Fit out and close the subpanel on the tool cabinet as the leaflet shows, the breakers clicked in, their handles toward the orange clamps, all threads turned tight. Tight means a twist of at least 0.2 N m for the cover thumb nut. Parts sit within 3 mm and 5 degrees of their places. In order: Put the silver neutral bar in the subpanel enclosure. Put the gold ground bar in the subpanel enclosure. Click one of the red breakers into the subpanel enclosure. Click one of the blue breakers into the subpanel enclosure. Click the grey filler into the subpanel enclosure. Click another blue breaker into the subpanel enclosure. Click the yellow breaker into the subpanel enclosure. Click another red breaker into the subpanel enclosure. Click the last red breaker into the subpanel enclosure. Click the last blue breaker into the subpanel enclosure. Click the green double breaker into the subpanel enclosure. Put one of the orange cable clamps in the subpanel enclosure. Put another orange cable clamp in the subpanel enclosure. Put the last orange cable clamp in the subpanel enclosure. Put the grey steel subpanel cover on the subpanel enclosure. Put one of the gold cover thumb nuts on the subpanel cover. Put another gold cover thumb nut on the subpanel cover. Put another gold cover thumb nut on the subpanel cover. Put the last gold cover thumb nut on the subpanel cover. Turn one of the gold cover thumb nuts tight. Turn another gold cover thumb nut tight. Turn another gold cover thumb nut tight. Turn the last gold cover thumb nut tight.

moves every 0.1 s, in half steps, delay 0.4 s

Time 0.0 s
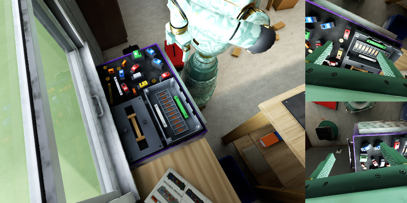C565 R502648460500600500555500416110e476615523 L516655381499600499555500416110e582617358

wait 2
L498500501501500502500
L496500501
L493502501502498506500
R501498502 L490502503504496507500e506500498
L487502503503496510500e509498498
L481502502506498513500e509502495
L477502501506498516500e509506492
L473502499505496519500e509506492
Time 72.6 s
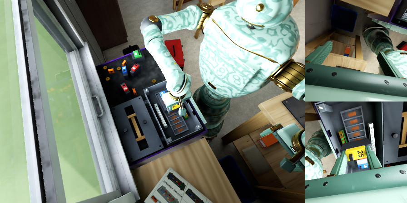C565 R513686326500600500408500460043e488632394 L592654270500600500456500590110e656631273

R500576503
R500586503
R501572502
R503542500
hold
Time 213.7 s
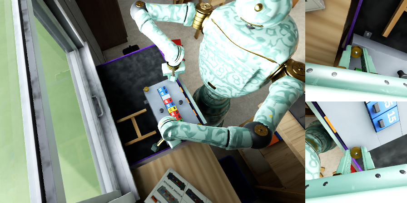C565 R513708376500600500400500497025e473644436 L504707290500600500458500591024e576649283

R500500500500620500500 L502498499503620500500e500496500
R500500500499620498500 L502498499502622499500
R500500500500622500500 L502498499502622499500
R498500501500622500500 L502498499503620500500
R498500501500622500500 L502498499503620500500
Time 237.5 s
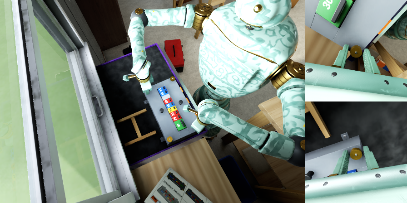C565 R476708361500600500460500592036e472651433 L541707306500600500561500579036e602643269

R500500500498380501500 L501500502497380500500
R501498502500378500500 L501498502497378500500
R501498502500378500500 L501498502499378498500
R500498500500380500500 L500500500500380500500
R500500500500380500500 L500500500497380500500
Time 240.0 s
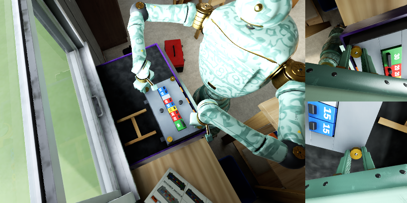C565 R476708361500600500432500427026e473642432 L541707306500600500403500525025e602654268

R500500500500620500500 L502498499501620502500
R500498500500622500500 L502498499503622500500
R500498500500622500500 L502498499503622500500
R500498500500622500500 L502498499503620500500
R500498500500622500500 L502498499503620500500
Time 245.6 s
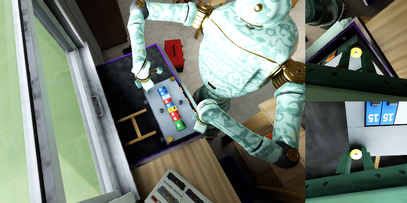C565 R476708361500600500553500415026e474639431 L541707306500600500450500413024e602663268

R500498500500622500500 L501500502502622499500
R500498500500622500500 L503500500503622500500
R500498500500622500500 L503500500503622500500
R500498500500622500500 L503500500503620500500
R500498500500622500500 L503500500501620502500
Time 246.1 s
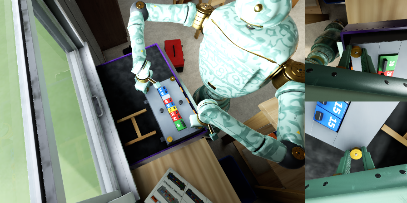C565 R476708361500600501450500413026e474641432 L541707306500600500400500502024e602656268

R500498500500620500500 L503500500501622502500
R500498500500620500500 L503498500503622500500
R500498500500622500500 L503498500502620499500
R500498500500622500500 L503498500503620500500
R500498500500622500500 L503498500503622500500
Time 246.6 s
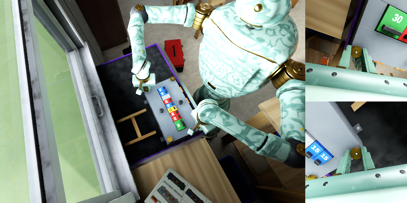C565 R476708361500600501400500508026e473645432 L541707306500600500459500591024e602649268

R500498500500622500500 L503498500503622500500
R500498500500622500500 L504498499502620499500
R500498500500620500500 L503498497502620499500
R501498502500620500500 L503498497502622499500
R501498502500620500500 L503498497502620499500
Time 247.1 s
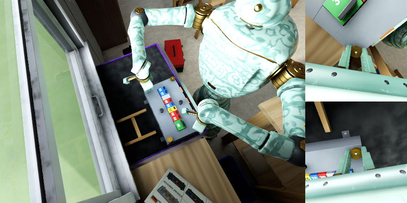C565 R476708361500600500464500593026e472650432 L541707306500600500565500576024e602643269

R501498502500622500500 L503498497502620499500
R501498502500622500500 L503498497502620499500
R501498502500622500500 L503498497501622502500
R501498502502612499500 L503498497501614502500
R501498502502572499500 L502498499500572500500
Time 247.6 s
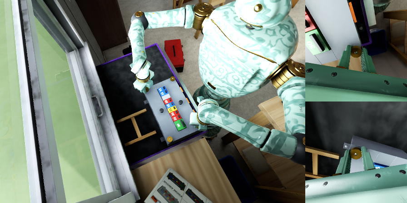C565 R476708361500600500559500580026e472655433 L541707306500600500599500486024e602638270

hold
R501498502500504500500 L502498499500504500500
hold
hold
R501498502500500500510 L502498499500498500512
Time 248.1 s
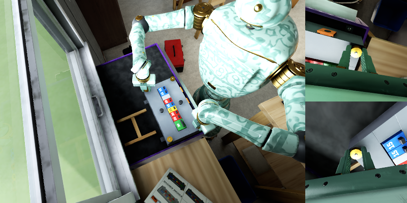C565 R476708360500600500600500496026e472661432 L541707306500600500544500410024e602635271

hold
R501498502500498500500
hold
R500500500500490500500 L501498502500492500500
R500500500500450500500 L501498502499450498500
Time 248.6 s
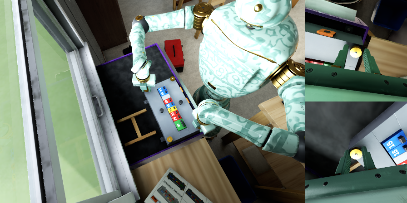C565 R476708361500600500600500493036e472661432 L541707306500600500542500409036e602635271

R503498500500406500500 L500500500499404498500
R501498502500384500500 L500500500497384500500
R500498500500380500500 L502500499497380500500
R500498500500378500500 L501498502498378501500
R502498499498378501500 L500498500498378501500
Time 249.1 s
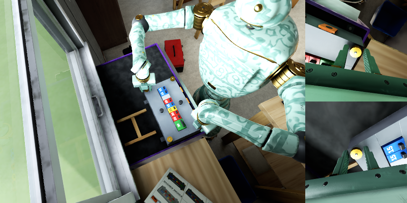C565 R476708361500600500598500519036e472660432 L541707306500600500564500423036e602635271

R503498500498380501500 L501500502500380500500
R501498502500380500500 L501500502499380498500
R500498500500378500500 L501500502497380500500
R500500500500378500500 L500498500497378500500
R501500502498380501500 L500500500498378501500
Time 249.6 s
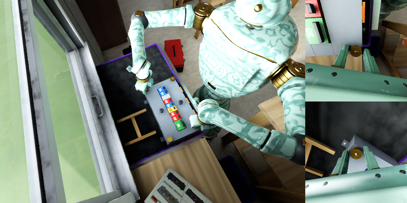C565 R476708360500600500526500597036e472654433 L541707306500600500597500524036e602640269

R501498502498380501500 L500498500498378501500
R500498500500378500500 L501500502499380498500
R500498500500378500500 L501500502499378498500
R500500500500380500500 L501500502497380500500
R501498502500378500500 L501498502497378500500
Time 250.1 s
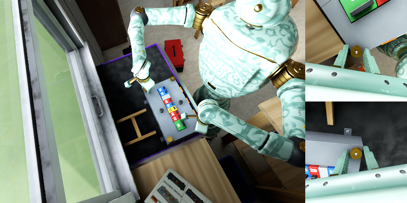C565 R476708361500600500432500574036e472649433 L541707306500600500532500595036e602645268

R501498502500378500500 L501498502499378498500
R500498500498380501500 L500500500500380500500
R500500500500380500500 L500500500497380500500
R500498500500378500500 L501500502497380500500
R501498502500378500500 L501500502499378498500
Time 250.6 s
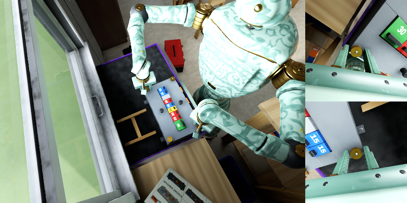C565 R476708361500600500408500460036e473644432 L541707306500600500421500561036e602651268

R501498502500380500500 L501500502500378500500
R501500502500380500500 L500498500499380498500
R500500500500388500464 L500498500499388498464
R500498500500428500500 L501500502500430500500
L501500502498474501500
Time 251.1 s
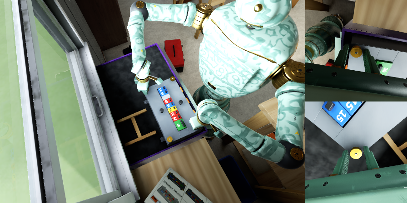C565 R476708361500600500496500400036e474641432 L541707306500600500411500455036e602658268

R501498502500496500500
R501498502500508500500 L500500500500508500500
R501498502500550500500 L500500500500550500500
R501498502500596500500 L500500500500596500500
R501498502500618500500e500502500 L501500502503618500500
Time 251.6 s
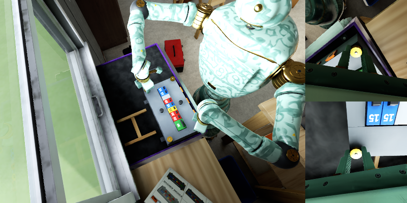C565 R476708361500600500558500419026e474639431 L541706306500600500456500410026e602663268

R501498502500620500500 L501500502503620500500
R501498502500622500500 L501500502500622500500
R501498502500622500500 L501500502500622500500
R500498500500622500500 L501500502503622500500
R500498500500620500500 L503500500503620500500
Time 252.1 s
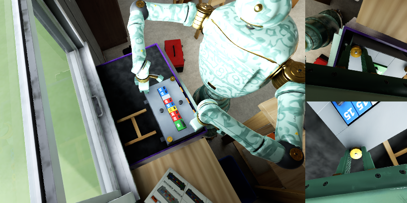C565 R476708361500600500493500400026e474640432 L541707306500600500409500459026e602659268

R500498500499622498500 L503500500501620502500
R500498500499622498500 L503500500501620502500
R500498500500622500500 L503500500500622500500
R500498500500620500500 L503500500500622500500
R500498500500620500500 L503500500502622499500
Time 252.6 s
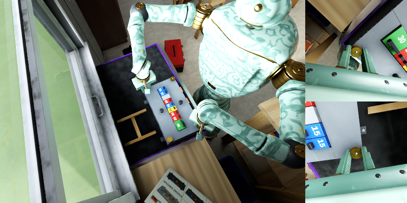C565 R476708361500600500407500463026e473643432 L541707306500600500423500564025e602651268

R500498500500622500500 L503500500502622499500
R500498500500622500500 L503500500503620500500
R500498500499622498500 L504500499503620500500
R500498500499622498500 L504500499502622499500
R500498500500620500500 L503500497500622500500
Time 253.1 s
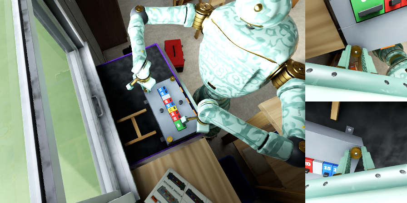C565 R476708361500600500427500568026e473647433 L541707306500600500525500597025e602645268

R498498501500620500500 L502500499500622500500
R500498500500622500500 L501500502502622499500
R498498501500622500500 L503498503502622499500
R501498502500614500500 L504498502502614499500
R503498500500572500500 L503498500502574499500
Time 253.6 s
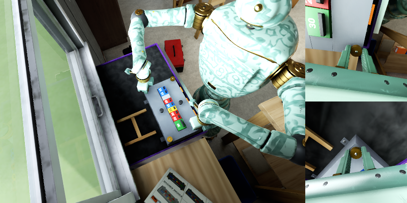C565 R476708360500600500529500596026e472652433 L541707306499600500598501520026e602640269

R502498499500526500500 L503498500502528499500
L503498500500506500500
hold
L503498500500504500500
L503498500500524500500
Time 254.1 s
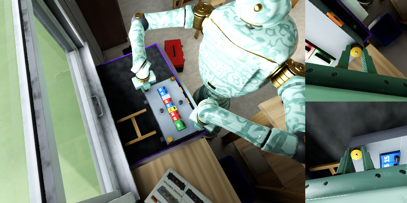C565 R476708361500600500592500540024e472657433 L541707306500600500579500439026e602636270

L503500500500540500500
L502500499500532500500
hold
hold
hold
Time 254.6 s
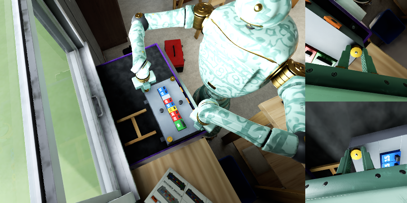C565 R476708361500600500592500538024e472657433 L541707306499600500570501429026e602636270

R502498499500500500512 L502498499499498498511
hold
R502500499 L502500499500500500500
hold
R501488502 L501488502
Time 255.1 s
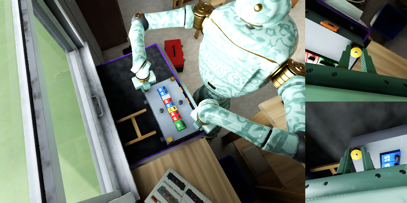C565 R476708361500600500592500538025e472657433 L541707306500600500562500422030e602636270

R501466502 L501466502
R501450502 L501450502
R503446500 L501446502
R496442508500500500540 L505442493500500500540
R485434520500500500540 L515434480500500500540
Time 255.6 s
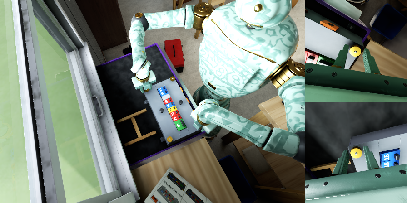C565 R476706361500600500592500538036e472657432 L541705306500600500563500422036e602635271

R477424529500500500533 L523426471500500500540
R477422532 L527422470500500500511
R480440527 L522440477
R490472513 L511472488
hold
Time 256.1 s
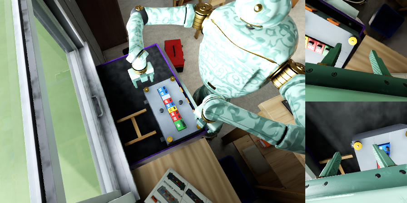C565 R473690363500600500592500538076e472649434 L543689303499600500563500422078e607628272

R500500500
hold
L501498502
hold
hold
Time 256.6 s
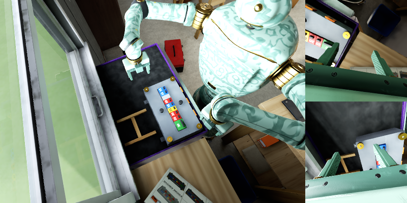C565 R470681367500600500592500538080e473642438 L547679299499600500563501422080e614623272

hold
hold
hold
hold
hold
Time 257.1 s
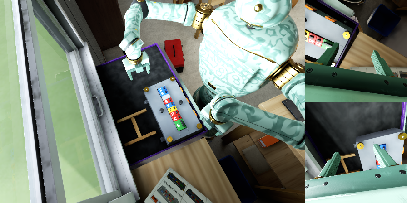C565 R470681367500600500592500538080e473642438 L547679299500600500563500422080e614623272

hold
hold
hold
hold
hold
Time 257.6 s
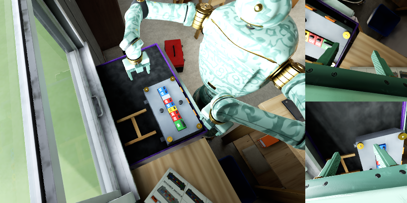C565 R470681367500600500592500538080e473642438 L547679299500600500563500422080e614623272

done
